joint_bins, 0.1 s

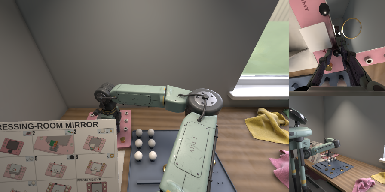R joints 37 105 -89 113 -76 85 -4, 647 158 43, 0 0 -100, 98 -18 0, 30. Torso joints 601. Base. Camera 244 0 548, 83 0 -56, 0 -100 0

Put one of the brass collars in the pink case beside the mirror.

131 131 134 128 133 132 125 64 128 128 128 128
